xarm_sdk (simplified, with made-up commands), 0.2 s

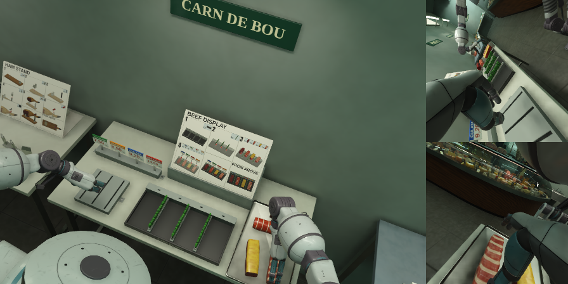R 626 -389 79, 1 -17 -99, -99 -15 2, 119, tips 22 -37 137, 30 152 138, 6 153 139. L 546 461 145, 50 2 -87, -5 100 0, 23, tips 21 -36 153, 30 -79 154, 6 -79 155. Base. Camera -109 -258 1492, 63 20 -75, 41 -90 11
right.set_servo_cartesian([626.0, -389.2, 78.9, 179.1, -9.5, -81.2])
right.set_gripper_position(850)
right.move_thumb(21.6, -37.2, 137.3)
right.move_index(30.0, 152.3, 137.6)
right.move_middle(5.7, 152.9, 138.5)
left.set_servo_cartesian([545.6, 461.0, 144.5, -179.9, 29.9, -177.0])
left.set_gripper_position(162)
left.move_thumb(21.2, -36.2, 153.5)
left.move_index(30.3, -79.3, 154.3)
left.move_middle(6.0, -79.3, 154.5)
base.move(0.0, 0.0, 0.0)

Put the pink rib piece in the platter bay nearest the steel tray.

right.set_servo_cartesian([626.0, -389.2, 73.9, 179.1, -9.5, -81.2])
right.move_thumb(21.5, -37.3, 137.3)
right.move_index(30.0, 152.7, 137.9)
right.move_middle(5.6, 153.1, 138.4)
left.set_servo_cartesian([545.7, 460.8, 144.4, -179.9, 29.9, -177.1])
left.set_gripper_position(163)
left.move_thumb(21.2, -36.3, 153.5)
base.move(0.0, -0.1, 0.0)
